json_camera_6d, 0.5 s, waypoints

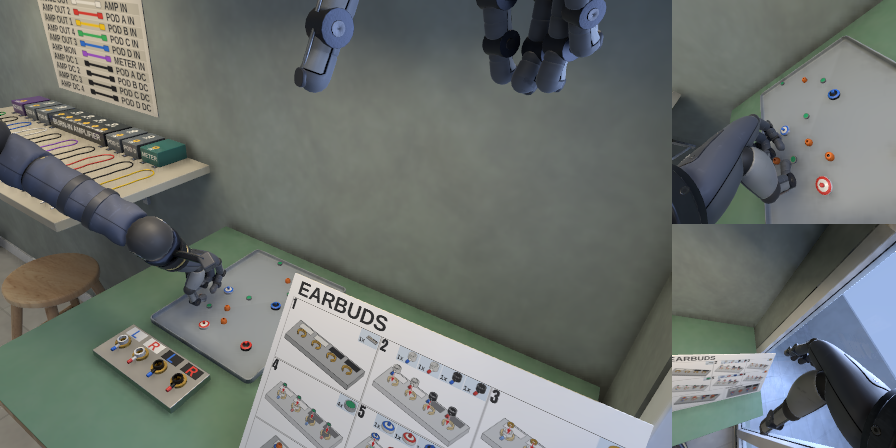R 45 -82 223, -6 87 49, 93 -13 34, 96, tips 15 -12 123, 21 106 124, 4 106 125, -13 107 122, -28 104 102. L -267 153 900, -6 87 49, -40 43 -81, 7, tips 18 -31 107, 18 -62 108, 6 -43 74, -9 -40 66, -21 -39 59. Base. Camera 618, 6 -87 -49
{"right": {"position": [0.045, -0.082, 0.223], "rotation": [-0.365, -0.476, 0.800, 0.929, -0.134, 0.345], "gripper": 0.096, "thumb": [0.015, -0.012, 0.123], "index": [0.021, 0.106, 0.124], "middle": [0.004, 0.106, 0.125], "ring": [-0.013, 0.107, 0.122], "little": [-0.028, 0.104, 0.102]}, "left": {"position": [-0.267, 0.153, 0.900], "rotation": [0.913, 0.242, -0.327, -0.403, 0.426, -0.810], "gripper": 0.007, "thumb": [0.018, -0.031, 0.107], "index": [0.018, -0.062, 0.108], "middle": [0.006, -0.043, 0.074], "ring": [-0.009, -0.040, 0.066], "little": [-0.021, -0.039, 0.059]}, "base": [0.000, 0.000, 0.000]}

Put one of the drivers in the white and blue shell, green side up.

{"right": {"position": [0.045, -0.082, 0.223], "rotation": [-0.365, -0.476, 0.800, 0.929, -0.134, 0.345], "gripper": 0.096, "thumb": [0.015, -0.012, 0.123], "index": [0.021, 0.106, 0.124], "middle": [0.004, 0.106, 0.125], "ring": [-0.013, 0.107, 0.122], "little": [-0.028, 0.104, 0.102]}, "left": {"position": [-0.268, 0.178, 0.914], "rotation": [0.917, 0.240, -0.319, -0.396, 0.435, -0.809], "gripper": 0.006, "thumb": [0.018, -0.031, 0.107], "index": [0.018, -0.062, 0.108], "middle": [0.006, -0.044, 0.074], "ring": [-0.010, -0.040, 0.066], "little": [-0.021, -0.039, 0.059]}, "base": [0.000, 0.000, 0.000]}
